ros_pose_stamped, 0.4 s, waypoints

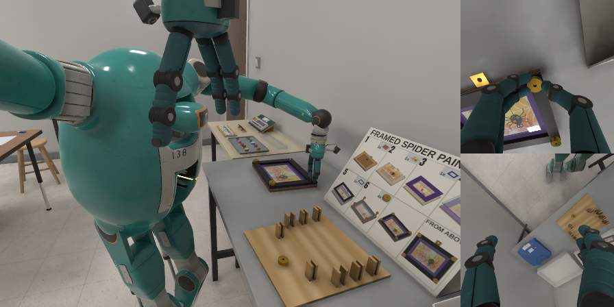R 370 -286 1195, 0 0 -100, 0 100 0, 126, tips 0 -75 146, 12 74 147, -12 74 147. L 446 417 804, 0 -1 -100, 28 -96 1, 15, tips 0 15 145, 12 -17 146, -12 -18 146. Base. Camera 529 -545 1264, -39 84 -37, 91 42 -1
right_pose: {position: {x: 0.3699, y: -0.2864, z: 1.1949}, orientation: {x: 0.000, y: -1.000, z: 0.000, w: 0.002}}
right_gripper: {position: 0.1261}
right_thumb: {thumb_x: 0.0000, thumb_y: -0.0749, thumb_z: 0.1456}
right_index: {index_x: 0.0115, index_y: 0.0737, index_z: 0.1467}
right_middle: {middle_x: -0.0115, middle_y: 0.0737, middle_z: 0.1467}
left_pose: {position: {x: 0.4459, y: 0.4165, z: 0.8044}, orientation: {x: 0.990, y: 0.143, z: 0.002, w: 0.004}}
left_gripper: {position: 0.0151}
left_thumb: {thumb_x: 0.0000, thumb_y: 0.0148, thumb_z: 0.1446}
left_index: {index_x: 0.0115, index_y: -0.0170, index_z: 0.1464}
left_middle: {middle_x: -0.0115, middle_y: -0.0178, middle_z: 0.1463}
base: {forward: 0.0000, left: 0.0000, turn_left: 0.000}

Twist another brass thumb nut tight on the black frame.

right_index: {index_x: 0.0115, index_y: 0.0736, index_z: 0.1468}
right_middle: {middle_x: -0.0115, middle_y: 0.0736, middle_z: 0.1468}
left_pose: {position: {x: 0.4450, y: 0.4163, z: 0.8043}, orientation: {x: 0.998, y: -0.064, z: 0.007, w: 0.002}}
left_gripper: {position: 0.0005}
left_thumb: {thumb_x: 0.0000, thumb_y: -0.0070, thumb_z: 0.1337}
left_index: {index_x: 0.0115, index_y: 0.0007, index_z: 0.1394}
left_middle: {middle_x: -0.0115, middle_y: 0.0020, middle_z: 0.1383}
base: {forward: -0.0002, left: -0.0001, turn_left: 0.000}
